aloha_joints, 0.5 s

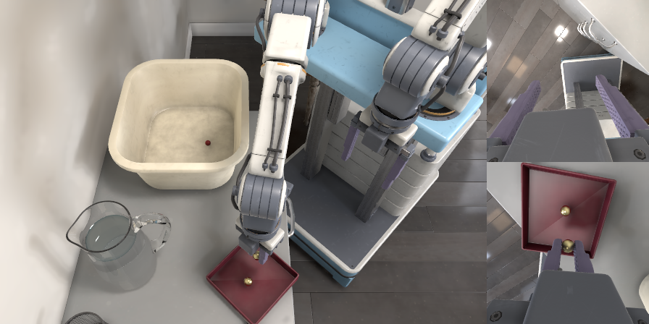R joints -33 62 61 0 57 28, 755 127 83, 0 -1 -100, 9 -100 0, 17. L joints 2 -2 137 0 44 -2, 535 193 236, 0 0 -100, 0 -100 0, 80. Torso joints 773. Camera 977 311 822, -40 -41 -82, -71 71 0
[0.029, -0.032, 2.397, -0.001, 0.775, -0.028, 1.00, -0.582, 1.081, 1.069, -0.002, 0.998, 0.494, 0.21, 0.773]

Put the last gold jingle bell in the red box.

[0.030, -0.031, 2.397, 0.000, 0.775, -0.029, 1.00, -0.592, 1.153, 1.007, 0.000, 0.981, 0.504, 0.00, 0.773]
